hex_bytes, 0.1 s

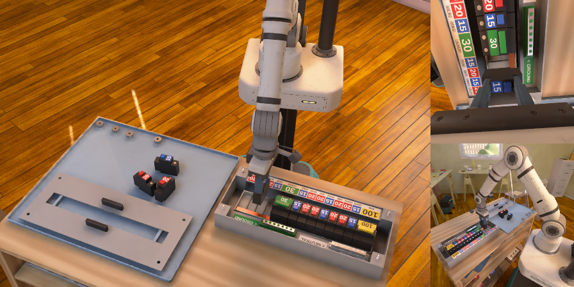R 114 1075 990, -1 100 0, -40 0 -91, 39. Base. Camera 2003, -1 68 73, 100 2 0

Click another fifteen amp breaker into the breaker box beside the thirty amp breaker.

8507FB8608098047FDBB1800800800
